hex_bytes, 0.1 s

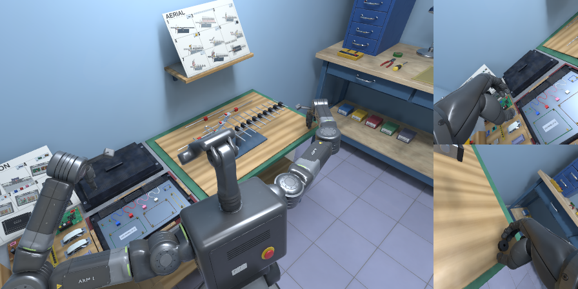R 490 912 1187, 1 100 -1, 23 0 97, 35, tips 15 22 124, 24 72 125, 7 72 125, -10 40 66, -21 39 60. L -455 615 546, -5 100 8, 53 10 -84, 35, tips 15 -22 124, 23 -72 125, 6 -72 125, -10 -40 66, -21 -39 60. Base. Camera 1739, -4 66 75, 100 6 0

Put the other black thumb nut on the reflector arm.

800800800800800800A3D800800800800800800800800800800800800800800800800800800800800800A30800800800800800800800800800800800800800800800800800800
